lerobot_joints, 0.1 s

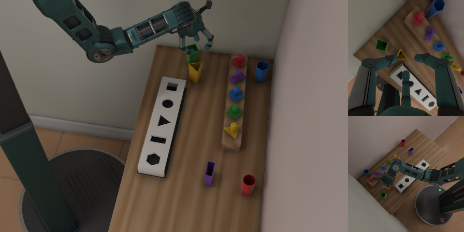R joints 14 16 91 37 -84 96, 552 -55 979, 28 -12 -95, -39 -92 1, 44, tips 0 -30 153, 26 15 152, -26 15 152. Torso joints 842. Base. Camera -134 -988 2247, 30 47 -83, 85 -53 0
{"j1.pos": 13.7, "j2.pos": 15.8, "j3.pos": 91.2, "j4.pos": 36.7, "j5.pos": -83.9, "j6.pos": 96.2, "grip.pos": 30, "thumb_x.pos": 0.0, "thumb_y.pos": -30.2, "thumb_z.pos": 152.7, "index_x.pos": 26.4, "index_y.pos": 15.3, "index_z.pos": 152.2, "middle_x.pos": -26.5, "middle_y.pos": 15.3, "middle_z.pos": 152.2, "t1.pos": 841.7, "forward.pos": 0.0, "left.pos": 0.0, "turn_left.pos": 0.0}

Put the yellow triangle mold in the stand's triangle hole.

{"j1.pos": 14.0, "j2.pos": 15.6, "j3.pos": 91.6, "j4.pos": 36.9, "j5.pos": -84.1, "j6.pos": 96.1, "grip.pos": 30, "thumb_x.pos": 0.0, "thumb_y.pos": -30.7, "thumb_z.pos": 152.9, "index_x.pos": 26.7, "index_y.pos": 15.5, "index_z.pos": 152.3, "middle_x.pos": -26.7, "middle_y.pos": 15.5, "middle_z.pos": 152.3, "t1.pos": 841.7, "forward.pos": 0.4, "left.pos": 0.0, "turn_left.pos": -0.1}
